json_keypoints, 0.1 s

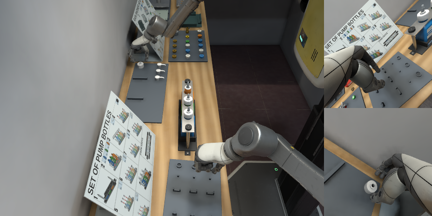R 762 -480 905, 0 0 -100, 100 -5 0, 51, tips 13 17 134, 25 85 136, 7 85 135, -11 43 71. L 451 290 1013, 0 0 -100, -97 26 0, 12, tips 15 -31 134, 16 -71 136, 7 -47 80, -11 -44 71. Base. Camera 550 769 1760, 6 -71 -70, -100 -4 -4
{"right": {"points": [762.4, -479.7, 1025.2, 726.8, -477.9, 905.2, 797.9, -481.7, 905.2], "thumb": [13.1, 17.4, 134.0], "index": [25.5, 84.6, 135.5], "middle": [7.0, 84.9, 135.2], "ring": [-10.6, 43.3, 71.0]}, "left": {"points": [451.6, 289.7, 1133.5, 435.8, 294.3, 1013.5, 466.7, 285.9, 1013.4], "thumb": [15.3, -30.6, 134.0], "index": [16.1, -70.7, 135.5], "middle": [7.1, -46.9, 80.4], "ring": [-10.6, -43.6, 71.1]}, "base": [0.0, 0.0, 0.000]}

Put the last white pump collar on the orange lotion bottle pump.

{"right": {"points": [761.3, -478.4, 1025.2, 725.7, -476.6, 905.2, 796.8, -480.4, 905.2], "thumb": [13.5, 17.3, 134.0], "index": [25.5, 84.8, 135.6], "ring": [-10.5, 43.3, 71.1]}, "left": {"points": [451.4, 289.8, 1133.5, 436.0, 294.1, 1013.6, 466.4, 285.9, 1013.5], "thumb": [15.2, -30.3, 134.0], "index": [16.4, -69.8, 135.5], "middle": [7.0, -47.0, 80.6], "ring": [-10.6, -43.9, 71.3]}}
